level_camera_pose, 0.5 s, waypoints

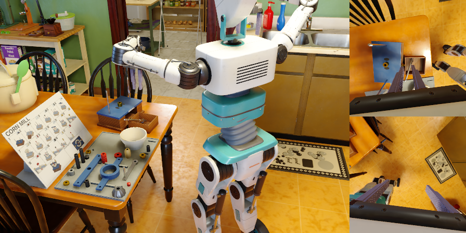R 392 517 1828, 0 100 0, 86 0 51, 128. L -226 750 1682, -1 100 0, 96 0 -27, 26. Base. Camera 1732, -1 49 87, 100 3 0
R598629707500600500586500551128 L443688670499600500596500473026 B500500500

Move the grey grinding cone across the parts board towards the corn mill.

L443672660500600499597500477062
